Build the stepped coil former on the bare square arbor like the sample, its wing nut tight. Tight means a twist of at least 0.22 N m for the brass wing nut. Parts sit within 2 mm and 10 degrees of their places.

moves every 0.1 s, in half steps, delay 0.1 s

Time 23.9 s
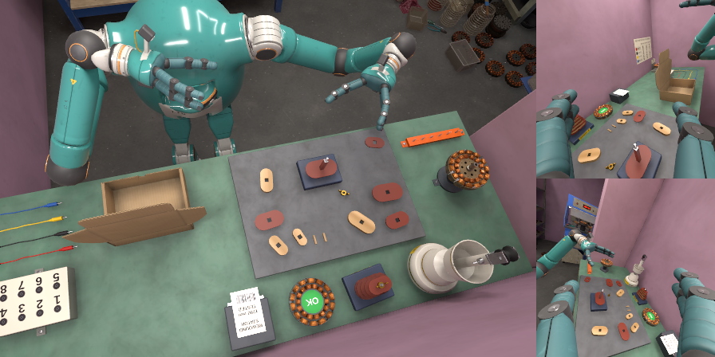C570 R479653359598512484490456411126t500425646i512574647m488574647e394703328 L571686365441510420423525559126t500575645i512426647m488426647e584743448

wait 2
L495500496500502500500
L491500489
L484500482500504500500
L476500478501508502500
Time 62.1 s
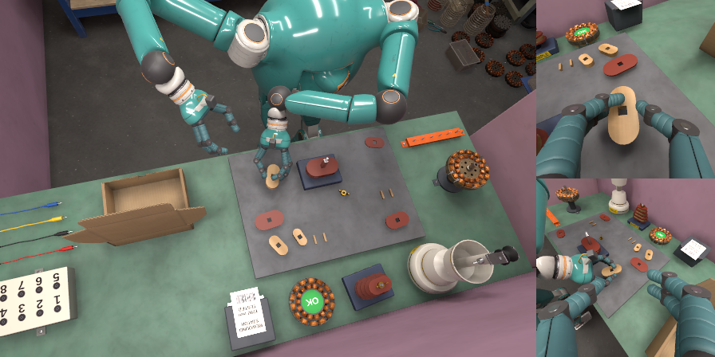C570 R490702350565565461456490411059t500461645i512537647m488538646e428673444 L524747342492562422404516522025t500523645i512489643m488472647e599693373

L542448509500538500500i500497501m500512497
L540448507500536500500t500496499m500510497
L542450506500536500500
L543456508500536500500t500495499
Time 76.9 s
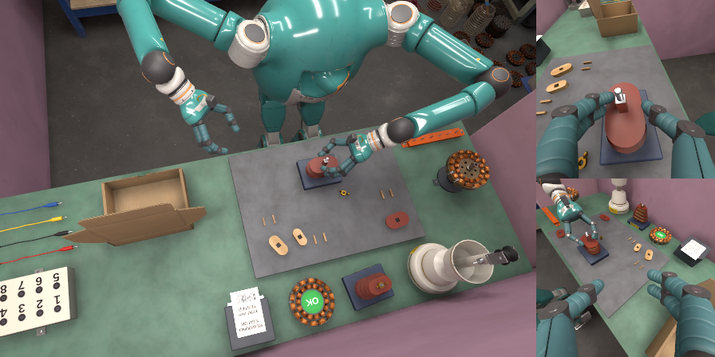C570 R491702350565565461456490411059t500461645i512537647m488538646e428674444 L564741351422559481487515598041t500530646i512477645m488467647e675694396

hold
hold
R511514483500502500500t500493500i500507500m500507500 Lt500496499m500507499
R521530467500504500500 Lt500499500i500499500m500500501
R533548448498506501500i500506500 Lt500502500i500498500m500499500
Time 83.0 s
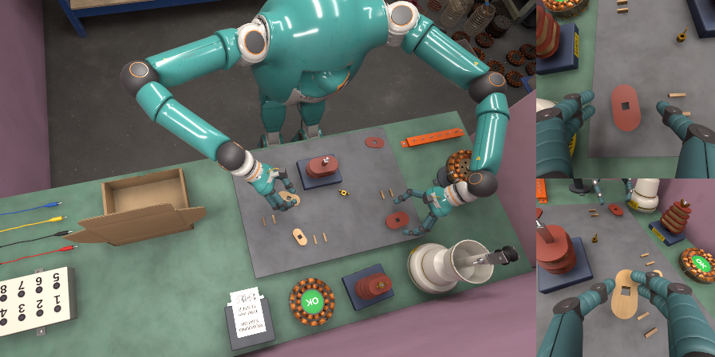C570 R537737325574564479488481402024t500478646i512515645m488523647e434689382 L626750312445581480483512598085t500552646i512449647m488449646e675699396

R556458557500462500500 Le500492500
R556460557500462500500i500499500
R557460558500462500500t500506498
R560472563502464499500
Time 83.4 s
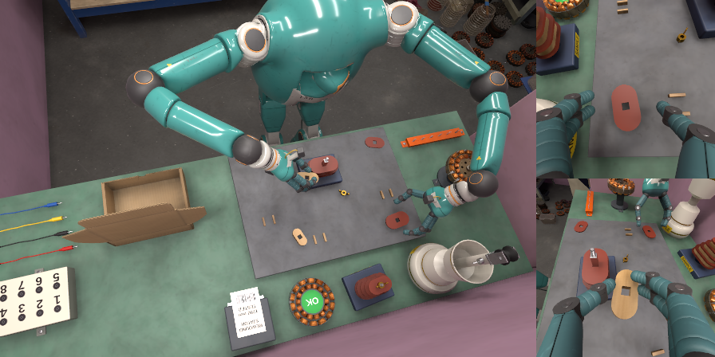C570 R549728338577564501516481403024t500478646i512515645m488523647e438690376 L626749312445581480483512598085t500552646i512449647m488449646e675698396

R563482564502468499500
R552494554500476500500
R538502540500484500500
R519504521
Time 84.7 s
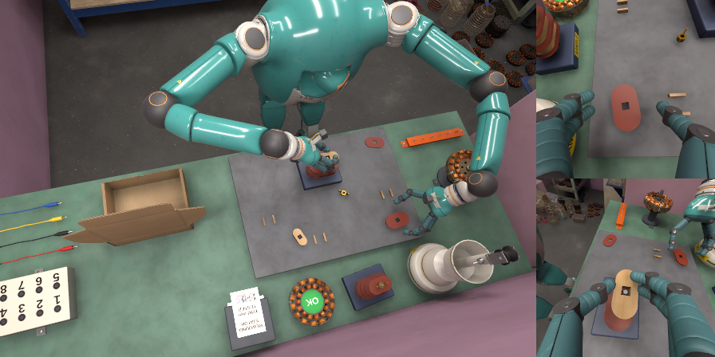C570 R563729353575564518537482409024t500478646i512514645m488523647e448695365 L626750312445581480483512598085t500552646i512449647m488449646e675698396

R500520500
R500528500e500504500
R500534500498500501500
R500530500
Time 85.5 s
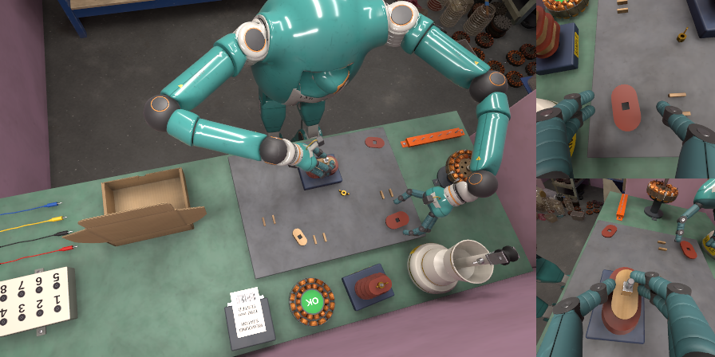C570 R563739353575564517537482409024t500478645i512514645m488523647e448698365 L626750312445581480483512598085t500552646i512449647m488449646e675698396

hold
Rt500504499m500493498 L500504500500498500500t500495500i500504500m500505500
Rt500501500m500498500 L493520497500496500500t500488500i500511500m500512500
Rt500499500i500501500m500501500 L490536495500494500500i500511500m500513501
Rt500498500i500502500m500502500 L492534495i500512499m500512500
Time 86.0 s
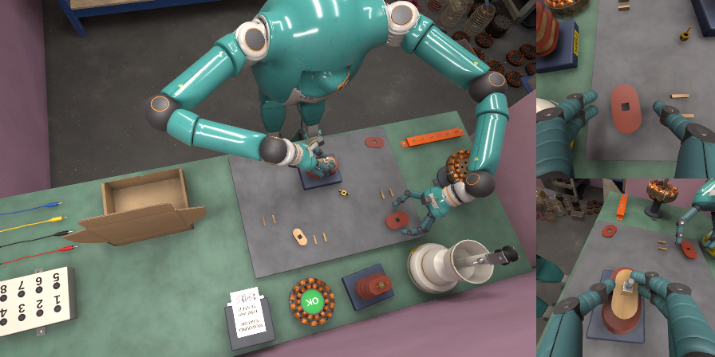C570 R563739353575564517537482409025t500477646i512514645m488524647e448698365 L625753311445581479481512597071t500544646i512456647m488456646e675699396

Rt500497500i500504500m500503500 L498522497500498500500t500496500i500512500m500512500
R500498500t500496500i500505500m500504500 L500510500t500495500i500512500m500512500
R500494500t500489500i500516501m500511500 L500504500t500489500i500511500m500511500
R500480500t500483499i500523501m500517499 L500504500t500488500i500505500m500505500
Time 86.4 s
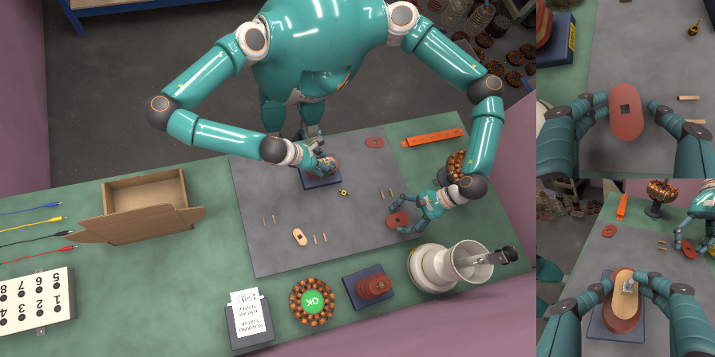C570 R563739353575564517537482409033t500473646i512519645m488527647e448698365 L624756311445581479480512597051t500539646i512470647m488470647e675701395

R499462496500502500500i500520501m500513499 Lt500491500i500501500m500501500
R495440484500510500500t500492500 Lt500492498i500507499m500508498
R490428473500518500500m500502500 Lt500483494i500515496m500518495
R485440462500526500500 Lt500474490i500521493m500525492
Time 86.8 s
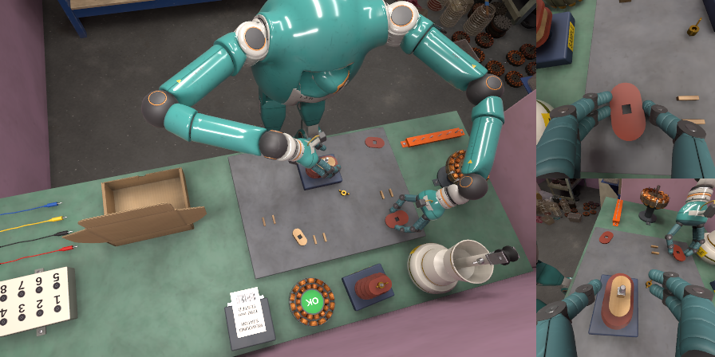C570 R563729351576564514532482407066t500458645i512540646m488542646e447695365 L624757311445581479480512597039t500531646i512476646m488473647e675701395

R480462455500532500500 L500498500t500479493i500513495m500522493
R480480451499534498500i500501500 L497484502i500507498
R480490451499536498500e487474520 L490466507t500485496i500500501m500522494
R480498451498536501500 L467456522500502500500t500493498i500494503m500517496
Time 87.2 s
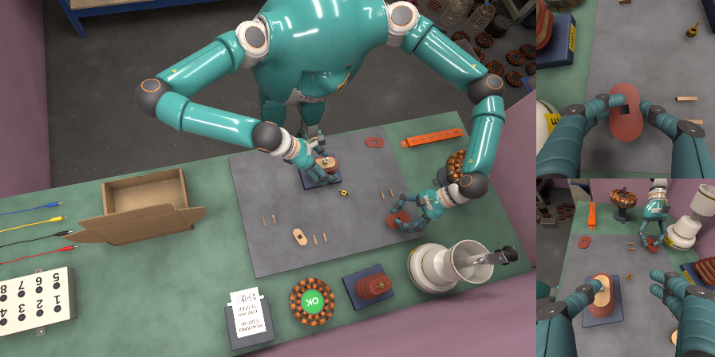C570 R559721340577564495509481402067t500457646i512541646m488542647e444689369 L624755311445581478480512597028t500527644i512492641m488471647e675701395

R480500451498534501500 L443456537500504500500t500498500i500490504m500512497
R480508451498534501500 L430460546500504500500t500499500i500490503
R480512448498536501500 L426460548500504500500m500513497
R482518450500536500500 L425460549500506500500i500498501
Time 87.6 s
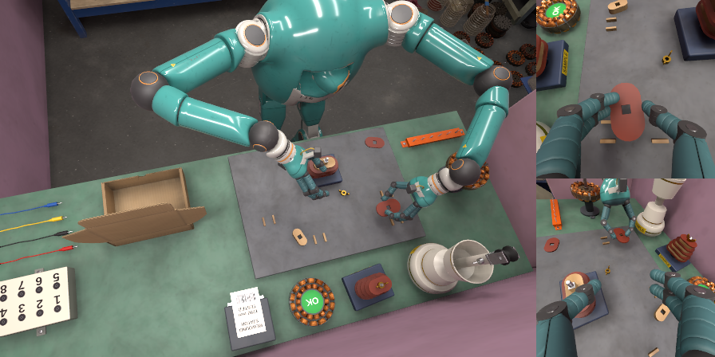C570 R555722329572564475484480403067t500457646i512541646m488542647e443685372 L611745319445581479482512598036t500531645i512483645m488473647e676695398

R482524450500536500500 L426460548500506500500t500493499i500501500
R482534450498534501500 L426458548t500491498m500512497e491466497
R482546450498534501500 L425458549500506500500e486464493
R480558451497536499500 L425460549500506500500e485468491
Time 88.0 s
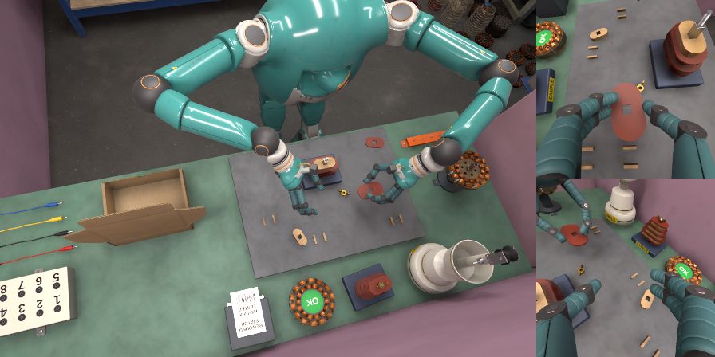C570 R551728318563565457460480411067t500457646i512541646m488542647e444687371 L595736330445581481485513598036t500532645i512482645m488474647e676688398

R482568450497536499500 L425462549503506501500e480470487
R482574450500536500500 L426460548
R483570452500534500500 L426462548500504500500
R485562459498528501500 L426478548500506500500
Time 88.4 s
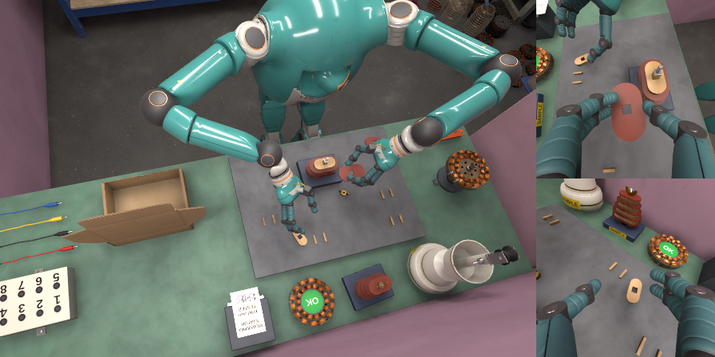C570 R546743307550564442438480424067t500457646i512541646m488542647e447695366 L578728340444581484489512599036t500531645i512483645m488474647e671681395

R489546469498522501500 L430488546
R493524483498514501500 L443498537
L462504525500502500500
R501500502500500500500 L480504513
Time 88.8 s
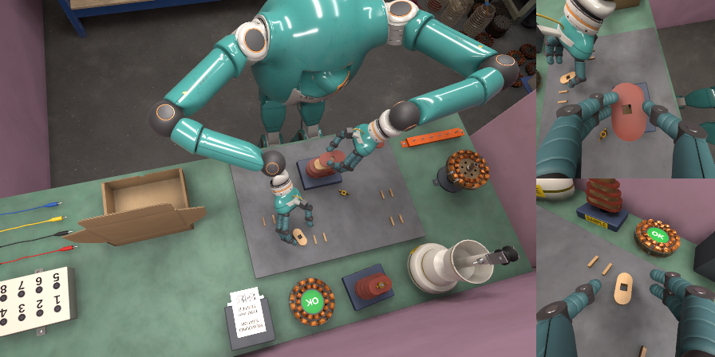C570 R544751301541564435428478434067t500457646i512541646m488542647e450702363 L564726349444581485491512599036t500531645i512483645m488474647e665677391

hold
Lt500493499m500511497
hold
L500502500
L499510498498502501500
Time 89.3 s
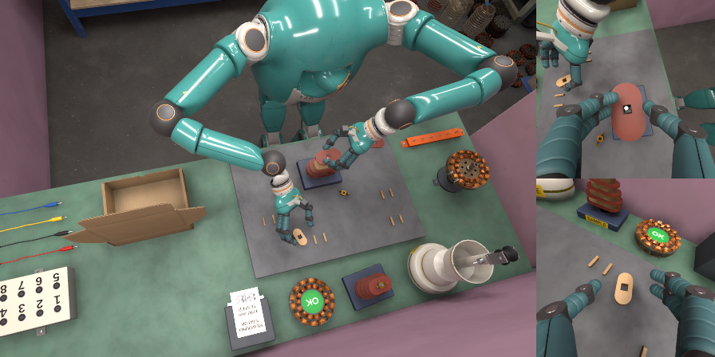C570 R544751301541564435428479433067t500457646i512541646m488542647e450702363 L563726350444581486492512599036t500532645i512483645m488474647e663677390

L496520498497502502500e495504496
L496526498
L499524498
L499516498
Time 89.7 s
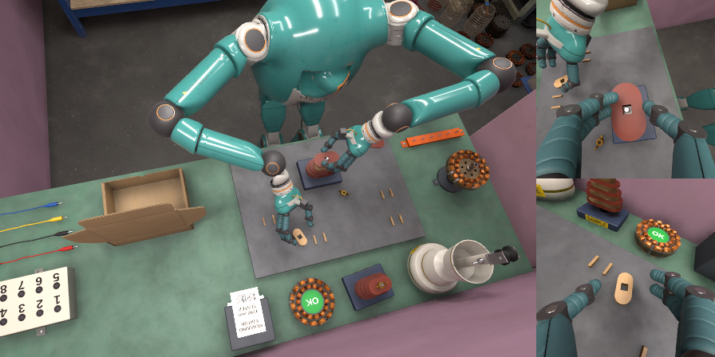C570 R544751301541564435428479433067t500457646i512541646m488542647e450703363 L562731350443581485493513599036t500532645i512483645m488474647e663678390

L499508498
L502504499
L504504499
L504502502
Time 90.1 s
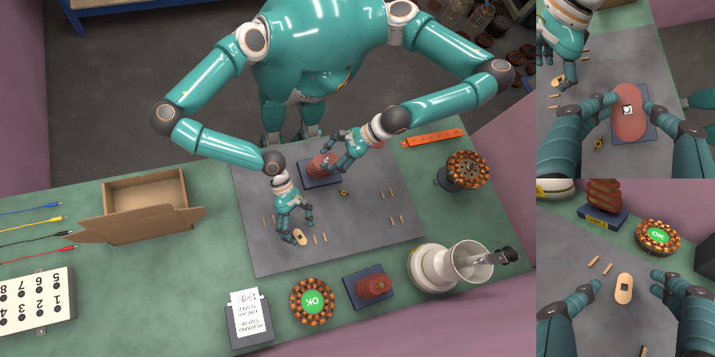C570 R544751301541564435428479433067t500457646i512541646m488542647e450702363 L562732349443581485493513599036t500532646i512483645m488474647e663679389

L499502503
L497502502
L497502499
L499504498
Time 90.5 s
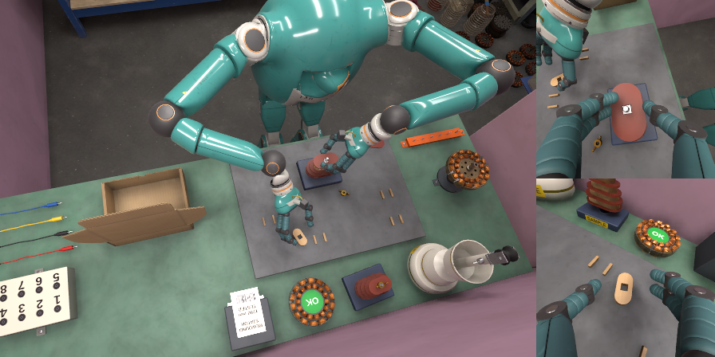C570 R544751301541564435428479433067t500457646i512541646m488542647e450702363 L562733350443581485493513599036t500532646i512483645m488474647e663679389

L502506499
L500508500
L500512500
L500514500
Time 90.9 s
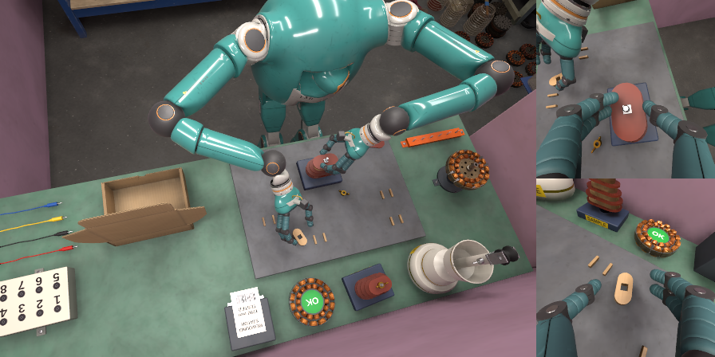C570 R544751301541564435428479433067t500457646i512541646m488542647e450702363 L562734350443581485493513599036t500532646i512483645m488474647e663680389

L500512500
hold
hold
hold
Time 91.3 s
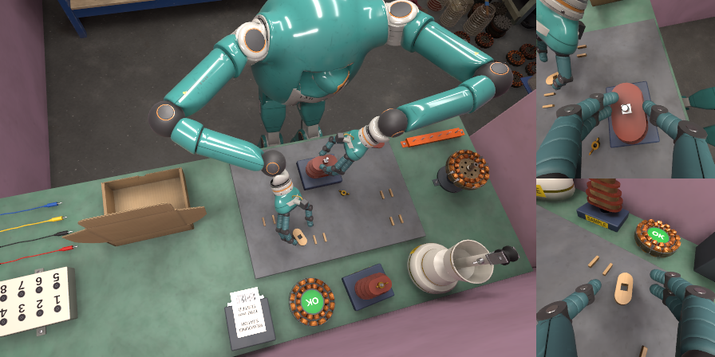C570 R544751301541564435428479433067t500457646i512541646m488542647e450703363 L562736350443581485493513599036t500532646i512483645m488474647e663681389

Lt500495500i500497501m500508499
Lt500506503i500485504m500494503
Lt500525504i500465506m500479504
Lt500536501i500459503m500461502
Lt500534497i500463498m500462498
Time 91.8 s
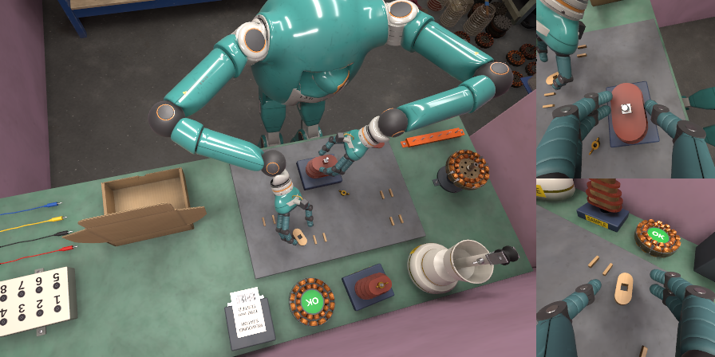C570 R544751301541564435428479433067t500457646i512541646m488542647e450702363 L562736350443581485493513599055t500540649i512467650m488467650e663681389

Lt500519496i500477496m500473495
Lt500509497i500485496m500486496
Lt500504499
Lt500503499
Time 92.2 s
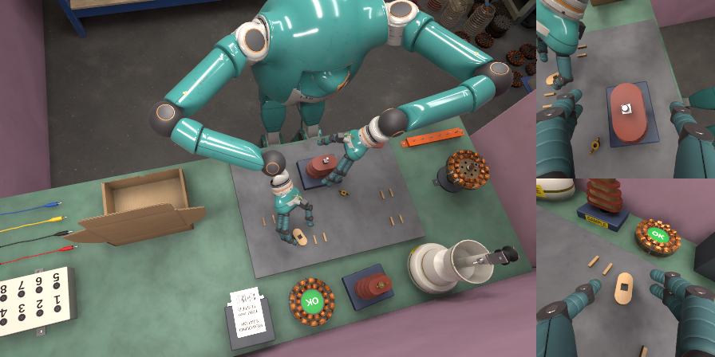C570 R544751301541564435428479433067t500457646i512541646m488542647e450702363 L562736349443581485493513599126t500572646i512430648m488429648e663681389

Rt500502500i500498500m500498500 Lt500500499i500501500m500501500
R505514492t500510500i500490500m500490500 L504488502501500497500t500489500i500510500m500510500
R511532483t500512500i500488500m500488500e514514488 L512474507501500494500t500488500i500512500m500511500
R509534485500498500500t500512500i500488500m500488500 L534482519503502486500t500489500i500510499m500510499
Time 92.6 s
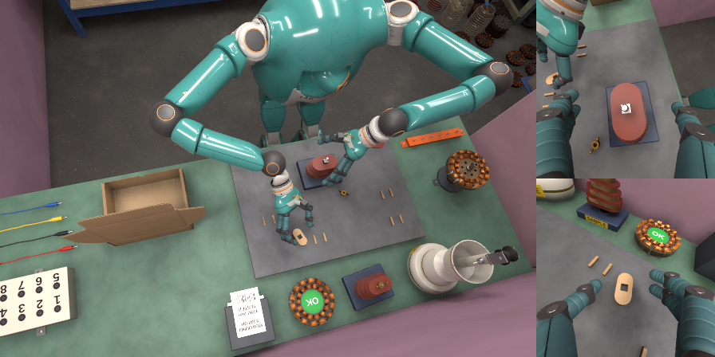C570 R545752300541564435428479433062t500460646i512539646m488539647e451703362 L563735350443581485493513599124t500571646i512430647m488430647e663680389

R506524491t500513500i500488500m500488500 L561506534505502478500t500492499i500510499m500510499
R501514497t500513500i500488500m500488500 L579522544506502472500t500494500i500511500m500511500e529476534
Rt500512500i500488500m500488500 L584526548508504468500t500495500i500512500m500512500e525478531
R500502500t500506498i500496499m500495499 L584528548507504467500t500494500i500512499m500512500e525480531
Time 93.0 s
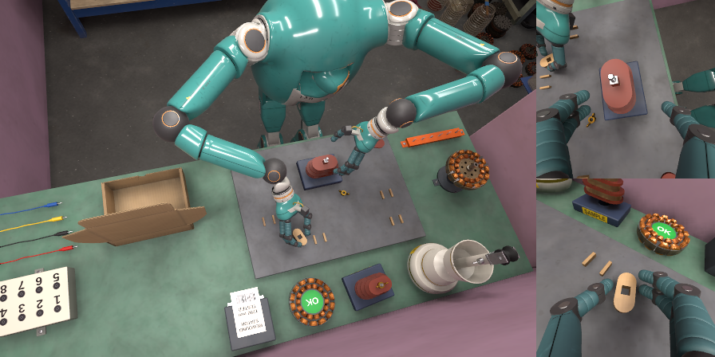C570 R546758298542564436429479433030t500476646i512524647m488524647e452706361 L574735356455589488496511599096t500558646i512445647m488445647e668676394

Rt500514494i500490496m500489496 L584530548507504467500t500493500i500512494m500511495e520486527
Rt500521490i500486494m500483493 L586528547507502467500t500492500i500512489m500512490e521486529
Rt500522490i500486494m500480492 L584528548507502467500t500492499i500509489m500511486e520488527
Rt500520490i500490496m500477491 L581530547506504470500t500491495i500504493m500504493e519494526
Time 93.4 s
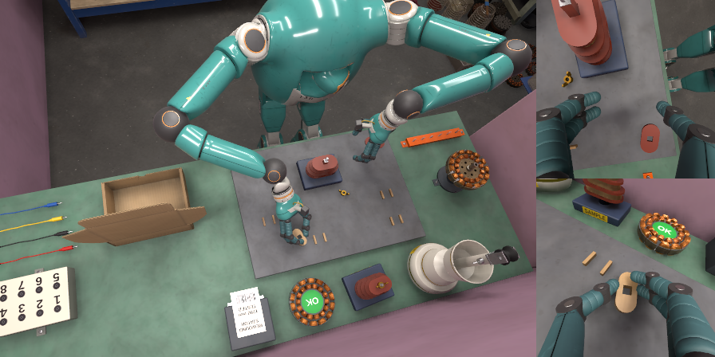C570 R546758298542564436429479433016t500484644i512512643m488522647e453706361 L593742367478597494500506600072t500551646i512461641m488460642e673672401

Rt500516492i500496499m500475490 L578536547509504473500t500491492i500503495m500503494e521502525
R502484503500498500500t500516493i500498500m500473490 L567534537506502480500t500490489
R504464509500494500500t500515494i500500501 L550530529503500486500t500495493i500501498
R506456524500482500500t500514495m500474491 L529522519t500497494
